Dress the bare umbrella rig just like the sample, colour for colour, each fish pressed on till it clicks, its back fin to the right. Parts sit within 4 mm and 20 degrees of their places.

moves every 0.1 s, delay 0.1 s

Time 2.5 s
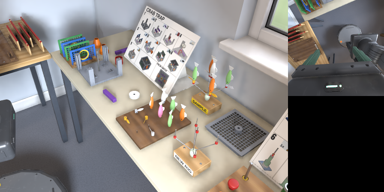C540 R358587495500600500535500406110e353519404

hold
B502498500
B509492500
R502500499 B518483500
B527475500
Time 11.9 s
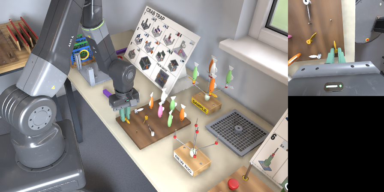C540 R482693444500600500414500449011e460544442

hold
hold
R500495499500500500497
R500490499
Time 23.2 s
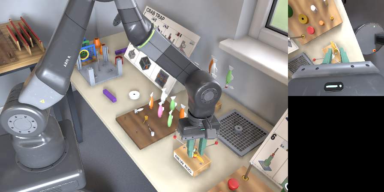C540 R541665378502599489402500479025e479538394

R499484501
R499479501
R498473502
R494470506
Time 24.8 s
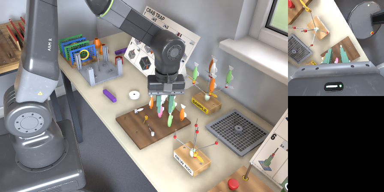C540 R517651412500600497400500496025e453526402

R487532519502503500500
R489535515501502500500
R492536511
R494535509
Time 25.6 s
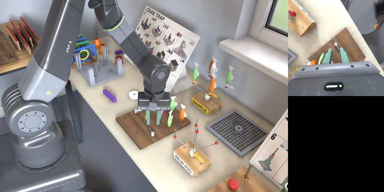C540 R510679423500600500400500501025e470537418

R499515499
R499509499
R499504499
hold
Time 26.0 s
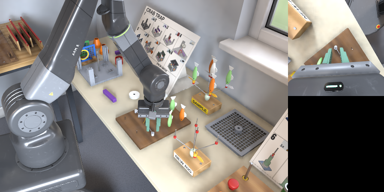C540 R510687423500600500400500501025e475542421

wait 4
R500499499
hold
hold
hold
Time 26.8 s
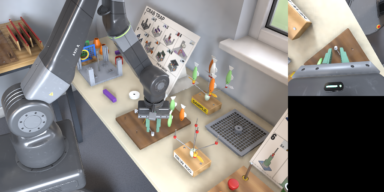C540 R510687423500600500400500501025e476542421

R499502500
R499504500
R500506499
R500508499
R499509499
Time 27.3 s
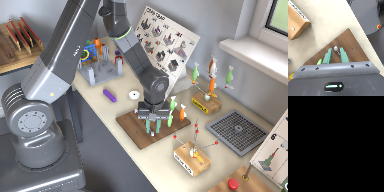C540 R510688423500600500400500501025e477543422

R499509499
R499507499
R500504500
hold
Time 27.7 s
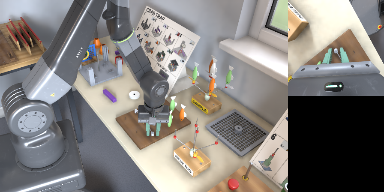C540 R510692423500600500400500501025e480546424

R499500500
hold
hold
R499499499500500500495
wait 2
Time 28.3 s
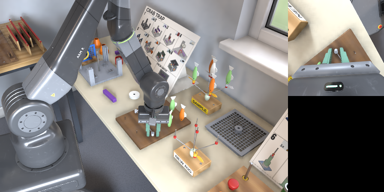C540 R510693423500600500400500501025e480547424

R500500500500500500495
hold
R499499500500500500495
hold
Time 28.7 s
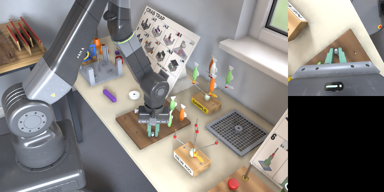C540 R510693423500600500400500501015e481547424

R499499499501500500497
hold
R500500500500500500497
hold
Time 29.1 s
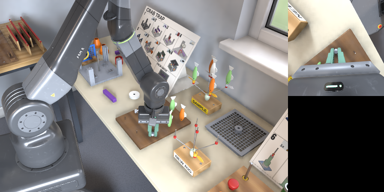C540 R510693423500600500400500501010e480547424

hold
R499499499
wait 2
R499496500
R499492500
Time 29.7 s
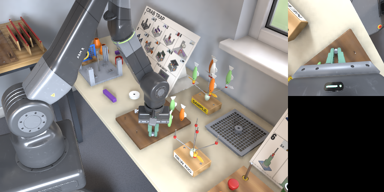C540 R510693423500600500400500500010e481547424

R499486499
R499481499
R499475499
R499471500
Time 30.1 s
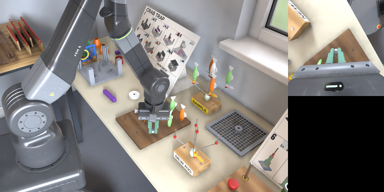C540 R510688423500600500400500500010e476543421

R499467500500499500500
R500465500500497500500
R503465498500495500500
R508466497500494500500
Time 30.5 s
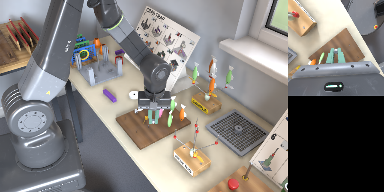C540 R510674423500600500400500498010e466534415

R514469495500494500500
R519473493500494500500
R523477492500494500500
R524478491500494500500
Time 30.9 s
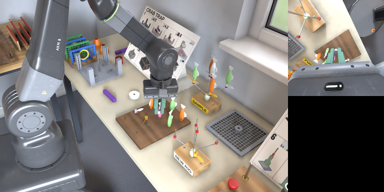C540 R514662421500600500400500491010e460529409

R524478492500494500500
R524478492499494500500
R526482491499494500500
R529487491500495500500
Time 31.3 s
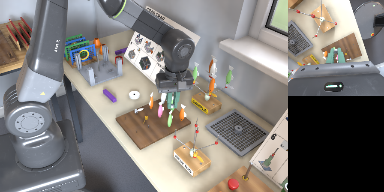C540 R525652418500600500402500482010e460529405

R532493490500496500500
R533498490500496500500
R529506490
R523512491
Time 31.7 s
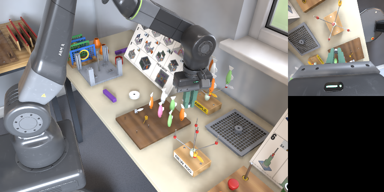C540 R538648414499600500403499474010e468532404

R513515494500500499500
R505516498
R500513500
R499509500
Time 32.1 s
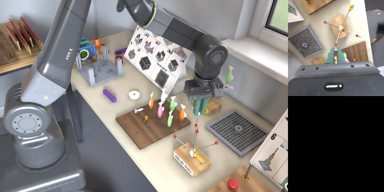C540 R547654411499600500404500473010e475537405

hold
R499501500
hold
hold
hold
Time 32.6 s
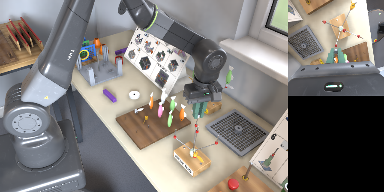C540 R547657411500600500404500473010e477538405

hold
R499500499
R499501499
R499502499
R499502500
R499502500
R499503500
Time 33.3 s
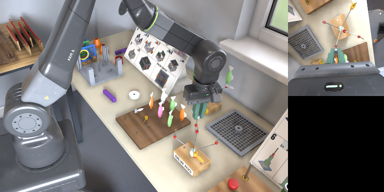C540 R547658411500600500404500473010e477538405

R499504499
R499505499
R499504499
R499504500
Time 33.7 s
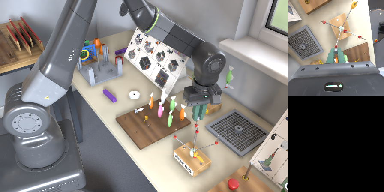C540 R547660411500600500404500473010e478539406

R499504500
R499504500
R500504500
R499504500
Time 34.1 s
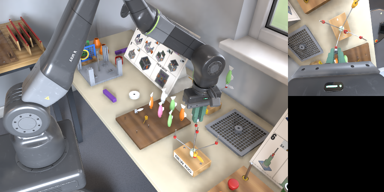C540 R547661411500600500404500473010e479540406

R499504500
R499504499
R499504499
R499504499
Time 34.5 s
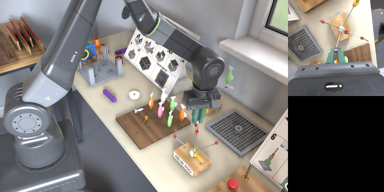C540 R547663411500600500404500473010e480541406

R499504499
R499503499
hold
hold
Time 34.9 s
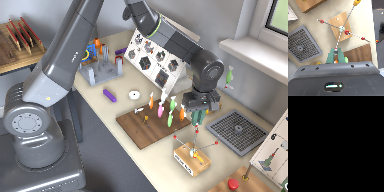C540 R547665411500600500404500473010e481541406

hold
R499500499500500500518
hold
hold
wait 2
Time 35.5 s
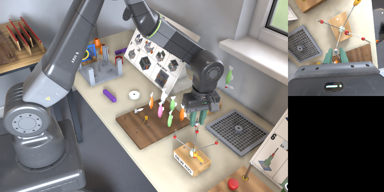C540 R547666411500600500404500473023e481541406

hold
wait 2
R499496500
R499493500
R499490500
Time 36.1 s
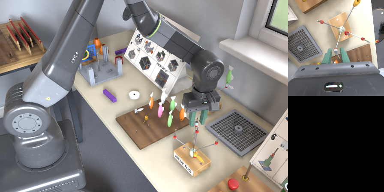C540 R547665411500600500404500473028e481541406

R500487500
R500483500
R499480500
R498477500500499500500
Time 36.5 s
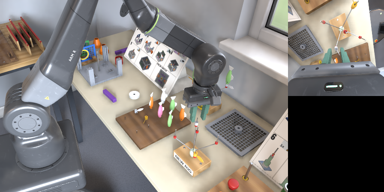C540 R547660411500600500404500473028e478539405

R497476501500497500500
R492480506500490500500
R488484510500484500500
R484492513500481500500
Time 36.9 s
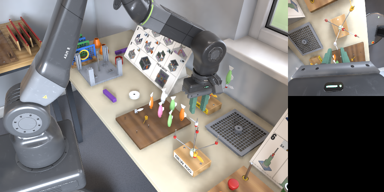C540 R545650412500600500407500463028e473535404

R482499515500481500500
R481504516500481500500
R481505515500481500500
R481504514500481500500
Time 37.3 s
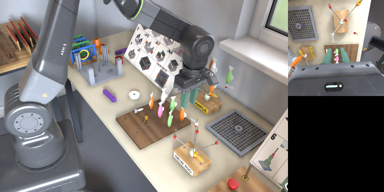C540 R538650418500600500419500441028e467533406

R481504514500481500500
R482504515500481500500
R482504515500481500500
R482503515500481500500
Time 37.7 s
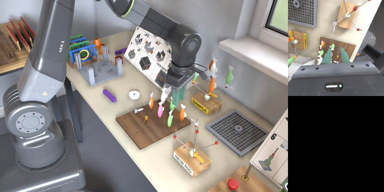C540 R530652425500600500442500419028e464531409

R481503516500481500500
R480504515500481500500
R481504515501481500500
R482504515501481501500
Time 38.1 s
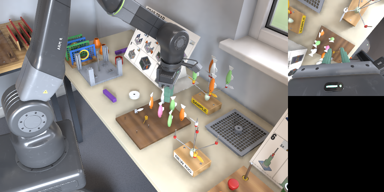C540 R522654432500600500467500406028e460530412

R482504515500481501500
R482505515500481500500
R483504514500481500500
R482503514500481500500
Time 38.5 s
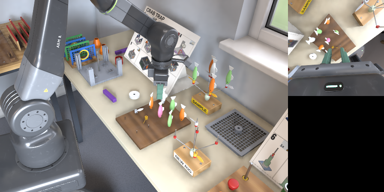C540 R515656439500600500495500400028e457530414

R481503514501481500500
R481503514501481500500
R482503513500481500500
R482504513500481500500
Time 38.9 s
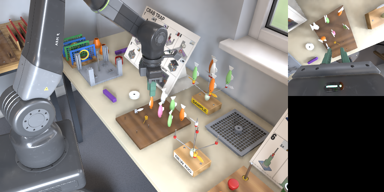C540 R507658445500600500524500403028e453529417

R483505514500481500500
R483505514500481500500
R482506514500481500500
R483509513501481500500
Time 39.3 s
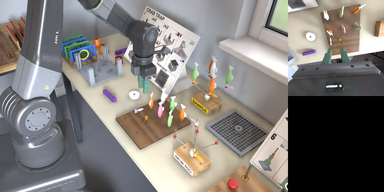C540 R501660450500600500548499412028e450529420

R485512512501481500500
R488517509500481501500
R492520505500481501500
R496522502500485500500
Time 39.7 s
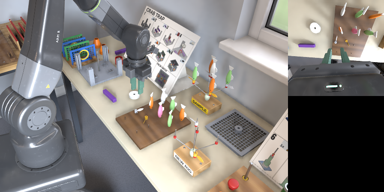C540 R494666456500600500573500432028e450531425

R499522500500490500500
R500523500500495500500
R500523500
R499522499
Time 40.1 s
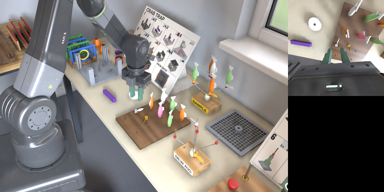C540 R494676457500600499581500442028e454536433

R499521499
R500517499
R500513498
R500509498
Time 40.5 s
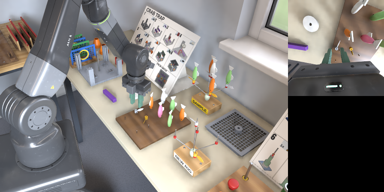C540 R494685457500600499581500442028e459542439

R500506499
hold
hold
hold
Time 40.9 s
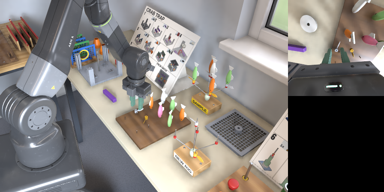C540 R494687456500600500581500442028e461544441

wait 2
R499500499
R499501498
R499502498
R500504497
R499505497
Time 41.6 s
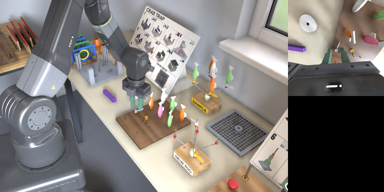C540 R494688456500600500581500442028e461544441

R499506498
R499506499
R499507499
R499506499
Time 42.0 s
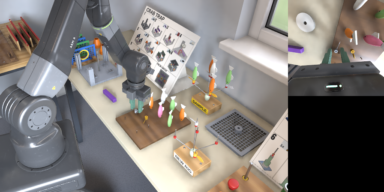C540 R493691456500600500581500442028e463546442

R500504500
R500502500
R500501499
hold
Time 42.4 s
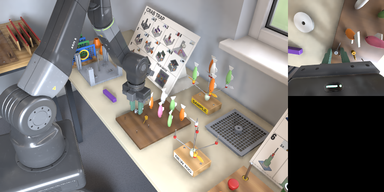C540 R493693456500600500581500442028e464547444

hold
R499500499
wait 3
R500499499501499500495
hold
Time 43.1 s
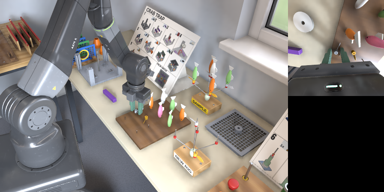C540 R493693456500600500581500442028e464548444

R500499499500500500500
hold
R499500499500500500495
hold
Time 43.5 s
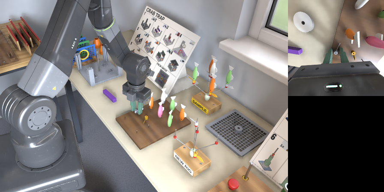C540 R494693456500600500582500442018e464548444

R499499499500500500495
hold
R500499499500500500496
hold
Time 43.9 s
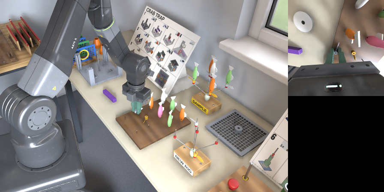C540 R493693456500600500582500442011e464548444

R500500499500500500497
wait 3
R499496499
R499492499
R499486500
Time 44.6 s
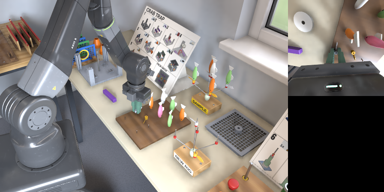C540 R493692455500600500582500442011e464547444

R499480500
R500474500
R500470500
R499466500
